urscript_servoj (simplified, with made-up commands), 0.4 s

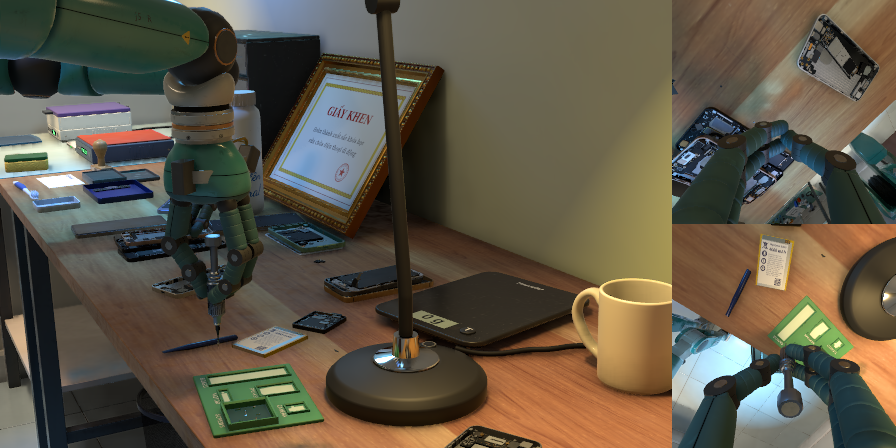R joints 94 102 -73 111 100 -78 85, 448 -409 108, 0 0 -100, 60 -80 0, 4, tips 0 -11 145, 12 10 146, -12 11 146. L joints 102 33 -65 59 -84 96 -90, 564 47 53, -28 -13 -95, -70 -65 30, 0, tips 0 5 145, 12 -3 147, -12 -5 146. Torso joints 383. Base. Camera 172 -1256 391, 43 87 -25, 90 -45 -2
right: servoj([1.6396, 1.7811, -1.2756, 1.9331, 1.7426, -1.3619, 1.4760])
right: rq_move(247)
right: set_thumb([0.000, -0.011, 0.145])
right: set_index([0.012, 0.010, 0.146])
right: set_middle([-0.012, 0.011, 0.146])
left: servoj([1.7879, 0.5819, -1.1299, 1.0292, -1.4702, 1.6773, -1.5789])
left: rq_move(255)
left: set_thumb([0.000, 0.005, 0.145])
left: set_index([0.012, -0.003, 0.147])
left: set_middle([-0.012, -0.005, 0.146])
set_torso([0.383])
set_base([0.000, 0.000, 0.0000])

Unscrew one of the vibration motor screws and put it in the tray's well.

right: servoj([1.5931, 1.8595, -1.2847, 1.8557, 1.7809, -1.3343, 1.6031])
right: rq_move(255)
right: set_thumb([0.000, 0.010, 0.134])
right: set_index([0.012, -0.006, 0.138])
right: set_middle([-0.012, -0.005, 0.139])
left: set_thumb([0.000, 0.003, 0.144])
left: set_index([0.012, -0.001, 0.146])
left: set_middle([-0.012, -0.004, 0.145])
